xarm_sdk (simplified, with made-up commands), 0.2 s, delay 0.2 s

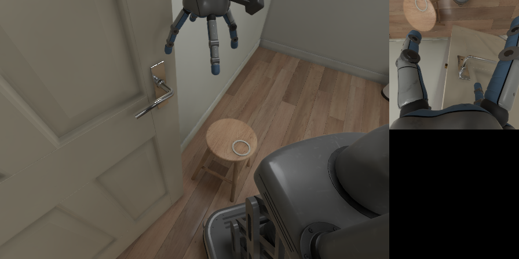R 348 227 1145, 4 3 -100, 3 100 3, 126, tips 0 -73 123, 96 0 109, 0 72 123, -96 0 109. Camera -33 351 1382, 57 -17 -80, -26 -97 2
arm.set_servo_cartesian([348.5, 227.3, 1144.9, 178.2, 2.3, 178.1])
arm.set_gripper_position(850)
arm.move_thumb(0.0, -72.6, 123.2)
arm.move_index(96.0, 0.0, 108.6)
arm.move_middle(0.0, 72.4, 123.3)
arm.move_ring(-96.0, 0.0, 108.6)

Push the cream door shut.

arm.set_servo_cartesian([294.5, 293.8, 1126.1, 169.5, 10.8, 168.9])
arm.move_thumb(0.0, -72.5, 123.2)
arm.move_index(95.6, 0.0, 109.0)
arm.move_ring(-95.6, 0.0, 109.0)
